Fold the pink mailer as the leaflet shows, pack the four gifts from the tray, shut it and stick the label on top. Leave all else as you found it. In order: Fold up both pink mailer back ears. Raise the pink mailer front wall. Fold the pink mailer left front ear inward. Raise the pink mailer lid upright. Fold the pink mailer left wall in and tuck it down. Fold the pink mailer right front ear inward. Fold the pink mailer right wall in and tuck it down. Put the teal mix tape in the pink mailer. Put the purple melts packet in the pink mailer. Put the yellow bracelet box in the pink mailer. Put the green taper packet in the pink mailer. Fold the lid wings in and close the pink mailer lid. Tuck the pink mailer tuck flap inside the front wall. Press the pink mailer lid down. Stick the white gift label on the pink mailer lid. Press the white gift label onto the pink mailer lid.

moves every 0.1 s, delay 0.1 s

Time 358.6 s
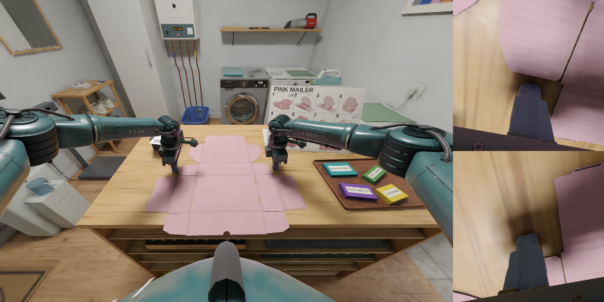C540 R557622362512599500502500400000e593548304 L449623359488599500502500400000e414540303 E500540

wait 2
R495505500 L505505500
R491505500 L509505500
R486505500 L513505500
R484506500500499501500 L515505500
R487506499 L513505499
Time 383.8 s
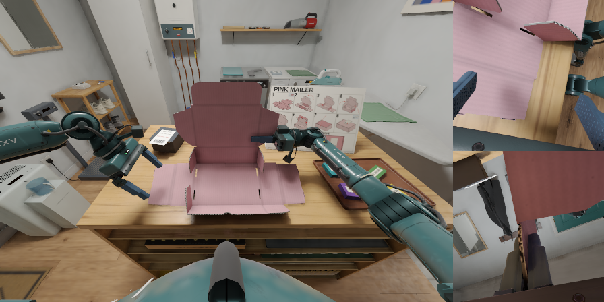C540 R527579362400500499501486401003e599581290 L446596324550587500502500400110e376538262 E500540

R500494515 L467530516501501485500
L471532514501501486500
R500500500 L482536509501500492500
L494536504500500497500
L499524501
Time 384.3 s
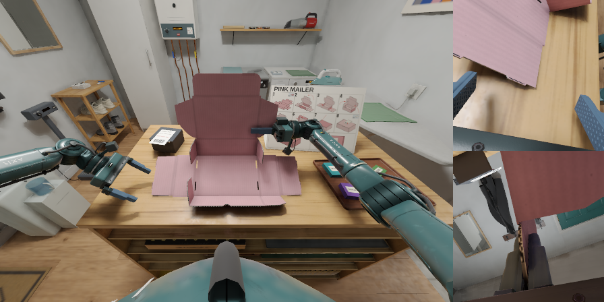C540 R527575368400500499501484401003e595577294 L431614331570571500501500400110e376547262 E500540

L502508500
L513500500
L524499500
L529499500e504498509
R500503500 L527499500e504496509
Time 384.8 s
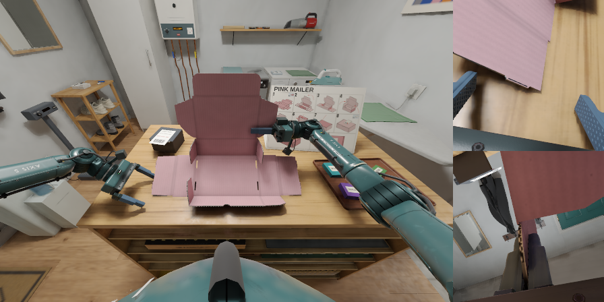C540 R527575368400500500501484401003e595577294 L436620331571571500500500400110e378550265 E500540

R500518500 L516499500e502499504
R498534499 Le501500502
R497542498
R499541499
R499529499
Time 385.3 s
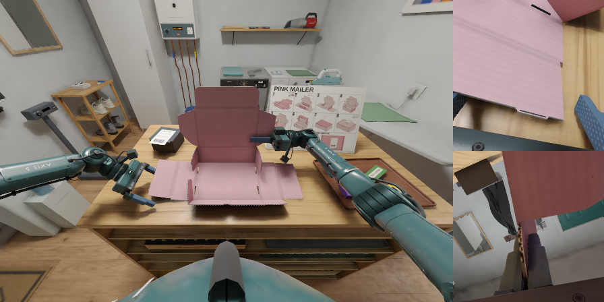C540 R527587368400499500500484401003e591581294 L443620331571571500501500400110e379548267 E500540

R500516499
R500507500 L500500499
hold
hold
hold
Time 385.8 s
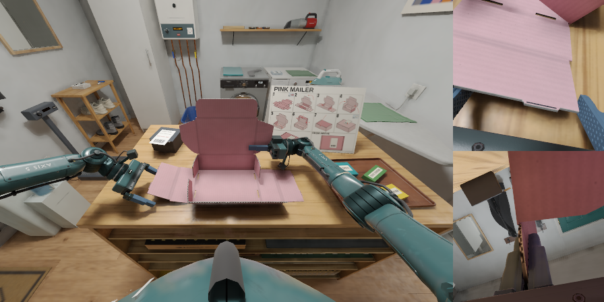C540 R527595368400499500501484401003e588582295 L443620331571571500500500400110e379549267 E500540

L506488496505497500500
L513476490510494501500
L518474487512493503500
L521479487512491505500
L523484488511490506500
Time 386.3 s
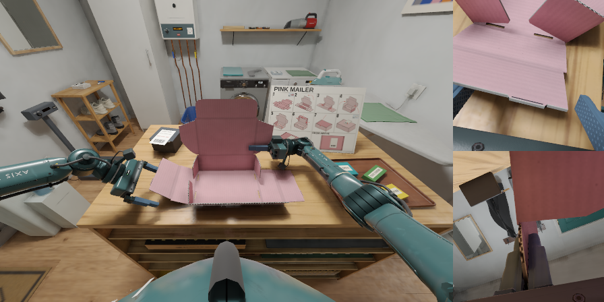C540 R527595368400499499501484401003e587582295 L449611327567572517509514401110e375545259 E500540

L524486487510491507500
L524489488508492507500e500492500
L523492490507492507500e503493509
L522494491507491508500e505498516
Re502502500 L525496493507489512500e512506530
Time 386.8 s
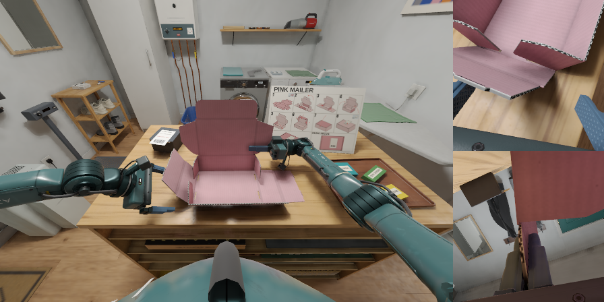C540 R527595368400499499501484401003e587582295 L462605321552575540522533408110e374542256 E500540

Re502501500 L529497497508487514500e523510550
R501504498501500499500 L525497512508489512500
R501503495503500499500 L516498527505493509500
R500503493504501499500 L511500532501496507500
R500504492505500499500 L512499531499497506500
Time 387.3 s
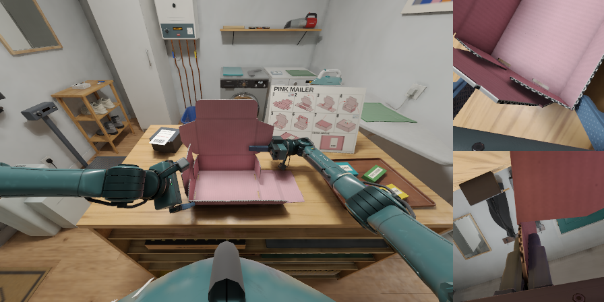C540 R527595367400499500501487401003e589583294 L474603326527578556529549418110e385544278 E500540

R500505492504499499500 L516500523498497507500
R500505491504499499500 L521501513497497510500
R498506491503499499500 L525504508496498511500
R496507492503499499500 L527508506494499511500e545492531
R496507491503500499500 L524512505492500511500
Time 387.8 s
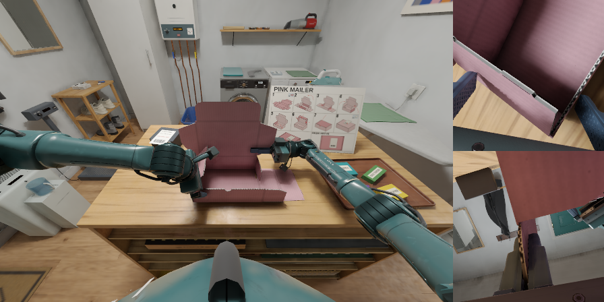C540 R528594364400499500500496400003e593585291 L483603334510585551524548415110e402541295 E500540

R496507490502500499500 L519516505490503511500
R496507493501499499500 L511519504488505510500
L503521503487505507500
L496522502487506504500
L491520501486507501500
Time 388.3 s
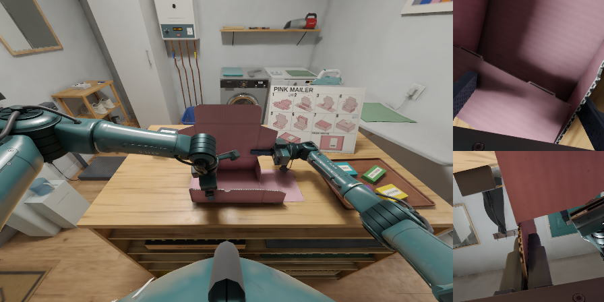C540 R527594361400499500500502400003e595587288 L490611335497595531510531406110e419540305 E500540

L486516498488507499500
L482515495491507499500
L482511489493504500500
L483507486495502500500
L482504491497514500500
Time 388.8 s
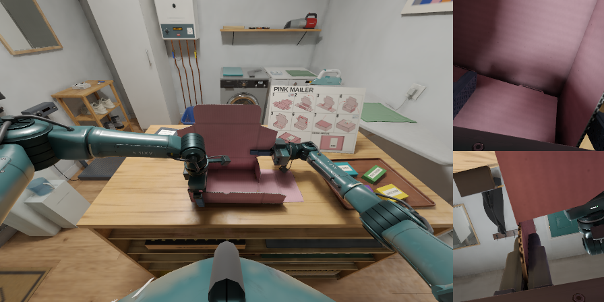C540 R527594361400499500500501400003e596587287 L482618331500599514499514401110e413543302 E500540

L479503499499530500500
L478502506500539501500
L479503510500541501500e483496490
L481503514500540500500e488498492
L483502516501540500500e491499494
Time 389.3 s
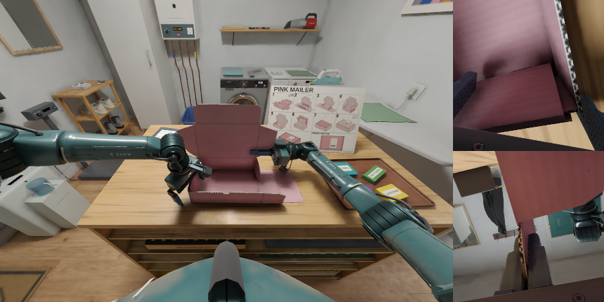C540 R527594361400499500500501400003e596587287 L472619332507599510441512420110e403543296 E500540

L486502518501541500500
L489502520501541500500
L492502521501540500500
L495503521501539501500
L498502515500527501500
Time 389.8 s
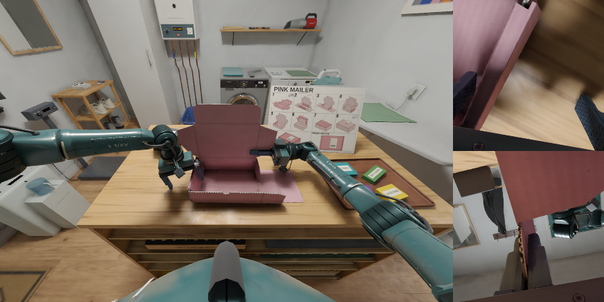C540 R527594361400499500500501400003e595587287 L466620342512599502402512484110e401544295 E500540

hold
hold
L499501500501500500500
hold
hold
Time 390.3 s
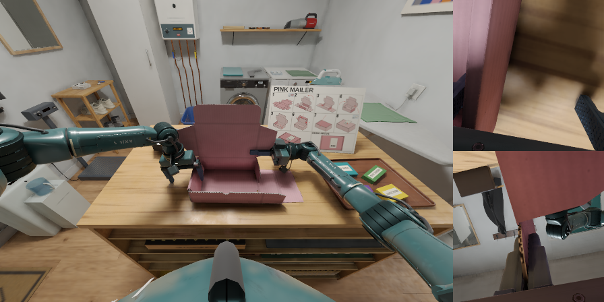C540 R527594361400499500500501400003e595587287 L465621344512599501401512501110e404545296 E500540

L503500500500500502460
L506500500501500503460
L508501500502500503460
L507501500503500503460
L507500500502500504460
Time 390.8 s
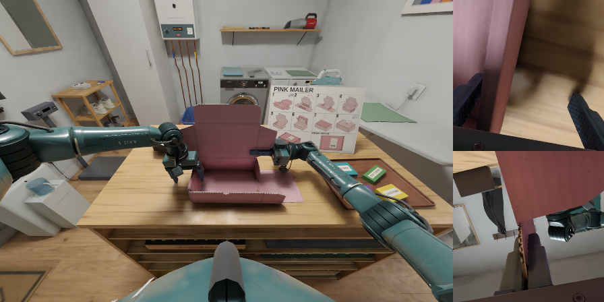C540 R527594361400499500500501400003e595587288 L468620344509600503400509501088e405544298 E500540

L507500500502500504460
L507500500502500503460
L507501500502500503460
L507501500502500504460
L507501500502501503460
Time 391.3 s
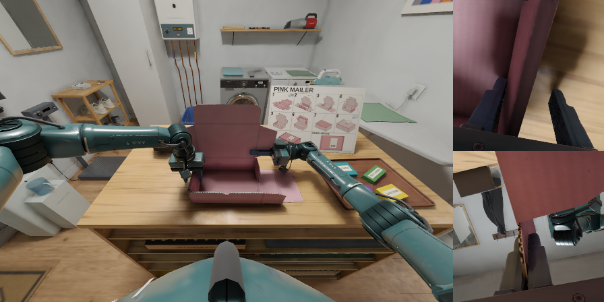C540 R527594361400499500500501400003e595587288 L472620344502600508400502501043e410543300 E500540

L504500500501501502461
hold
hold
L499499501
L499498501
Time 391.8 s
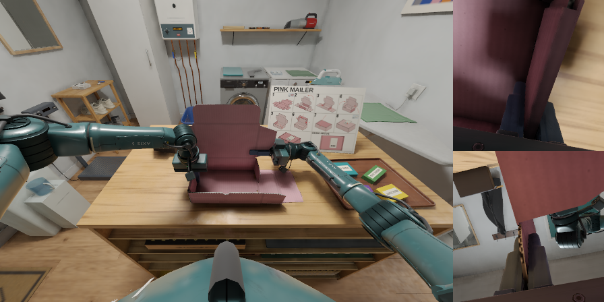C540 R527594361400499500500501400003e595587288 L474620344499600509400499502009e412543302 E500540

L500497501
hold
hold
hold
L498496505510499499515
L497494508520499500500e489491494
